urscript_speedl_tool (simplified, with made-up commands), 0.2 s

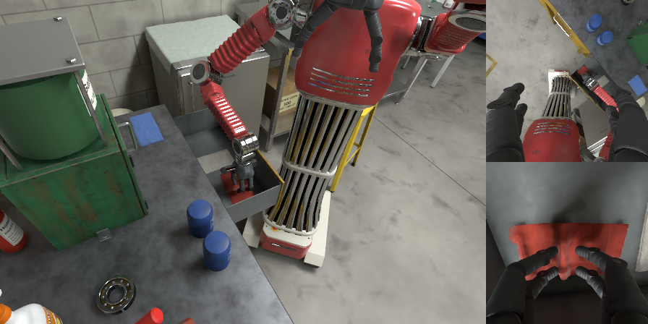R 56 936 702, 0 100 0, -40 0 92, 26, tips 18 -21 147, 18 21 147, -18 21 146, -18 -21 147. L 199 264 527, 0 100 0, -96 0 27, 126, tips 18 74 147, 18 -74 147, -18 -74 147, -18 74 147. Camera 1654, 5 75 66, 100 -7 0

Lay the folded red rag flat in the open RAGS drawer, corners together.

right: speedl(in_tool([-0.004, -0.002, 0.040, 0.01, 0.01, 0.03]), a=5)
right: rq_move(203)
right: set_thumb([0.000, 0.000, 0.000])
right: set_index([0.000, 0.000, 0.000])
right: set_middle([0.000, 0.000, 0.000])
right: set_ring([0.000, 0.000, 0.000])
left: speedl(in_tool([0.000, 0.000, 0.000, 0.00, 0.00, 0.00]), a=5)
left: rq_move(0)
left: set_thumb([0.000, 0.000, 0.000])
left: set_index([0.000, 0.000, 0.000])
left: set_middle([0.000, 0.000, 0.000])
left: set_ring([0.000, 0.000, 0.000])
